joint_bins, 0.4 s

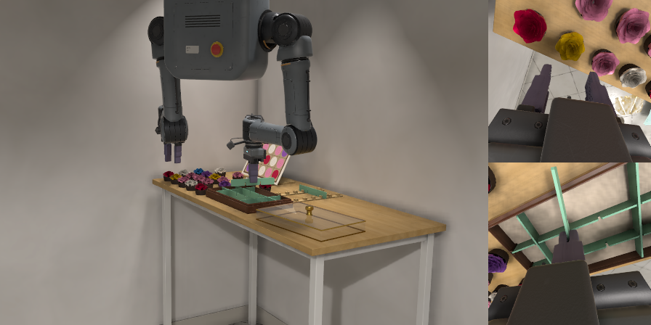R joints 0 9 -61 104 34 -98 68, 260 13 860, 0 0 -100, -65 -76 0, 2. L joints -3 -8 42 109 -20 -102 -34, 323 444 887, 0 0 -100, -20 -98 0, 50. Torso joints 553. Base. Camera -1684 -1130 1299, 84 51 -16, 52 -85 1

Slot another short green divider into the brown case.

127 126 117 125 115 132 114 0 128 128 128 128 128 128 128 137 128 128 128 128
